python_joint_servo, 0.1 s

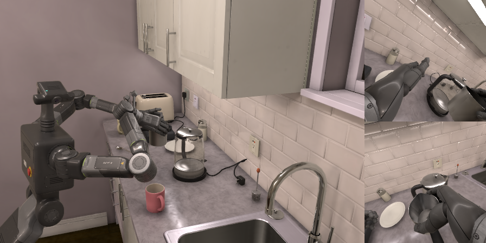R joints 100 52 -53 126 -123 106 -55, 493 -211 240, 57 45 -68, 62 -78 0, 80, tips 15 1 124, 21 96 126, 4 95 125, -13 93 121, -28 93 108. L joints 116 34 -107 97 36 -5 146, 574 -61 202, -4 -96 -29, -99 7 -9, 0, tips 64 -95 80, 23 -80 105, 5 -84 111, -13 -78 105, -32 -68 91. Torso joints 217. Base. Camera -299 -1487 800, 56 76 -33, 80 -59 0
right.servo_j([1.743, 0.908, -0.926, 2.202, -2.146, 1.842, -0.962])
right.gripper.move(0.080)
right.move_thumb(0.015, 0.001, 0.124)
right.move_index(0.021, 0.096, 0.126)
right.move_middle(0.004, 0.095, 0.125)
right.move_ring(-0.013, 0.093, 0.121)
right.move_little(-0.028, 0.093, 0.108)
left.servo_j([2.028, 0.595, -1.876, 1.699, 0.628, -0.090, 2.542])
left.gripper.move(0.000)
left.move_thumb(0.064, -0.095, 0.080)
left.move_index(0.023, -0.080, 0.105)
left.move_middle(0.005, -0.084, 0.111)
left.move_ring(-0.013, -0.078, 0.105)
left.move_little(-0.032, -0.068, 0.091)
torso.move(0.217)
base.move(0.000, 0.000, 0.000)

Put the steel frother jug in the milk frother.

right.servo_j([1.744, 0.909, -0.925, 2.200, -2.144, 1.843, -0.965])
right.gripper.move(0.065)
right.move_thumb(0.015, 0.040, 0.121)
right.move_index(0.020, 0.076, 0.127)
right.move_middle(0.004, 0.083, 0.125)
right.move_ring(-0.012, 0.085, 0.121)
left.servo_j([2.029, 0.592, -1.877, 1.697, 0.629, -0.089, 2.542])
left.move_index(0.024, -0.080, 0.105)
left.move_middle(0.005, -0.085, 0.111)
left.move_ring(-0.013, -0.079, 0.105)
left.move_little(-0.031, -0.068, 0.091)
base.move(0.034, 0.041, 0.050)
